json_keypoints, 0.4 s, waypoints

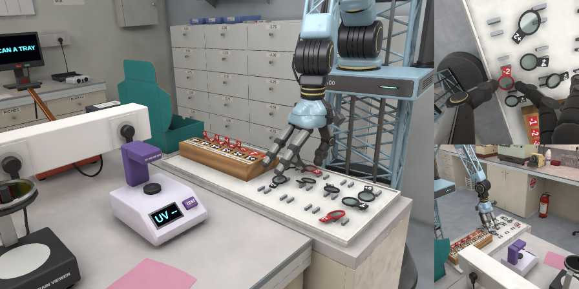R 616 84 45, 1 1 -100, 92 -39 1, 33, tips 0 -29 176, 30 125 157, 0 27 178, -30 124 157. Camera 1427 468 430, -70 -62 -35, -65 76 -5
{"arm": {"points": [614.4, 83.2, 164.9, 591.5, 94.4, 44.7, 639.9, 73.8, 45.1], "thumb": [0.0, -29.0, 175.7], "index": [30.3, 124.5, 156.9], "middle": [0.0, 27.0, 178.0], "ring": [-30.3, 124.5, 157.2]}}

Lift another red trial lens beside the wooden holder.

{"arm": {"points": [614.5, 83.0, 163.8, 595.3, 92.7, 43.7, 636.4, 75.2, 44.0], "thumb": [0.0, -24.0, 175.7], "index": [30.3, 124.3, 157.1], "middle": [0.0, 22.0, 178.0], "ring": [-30.3, 124.1, 157.3]}}
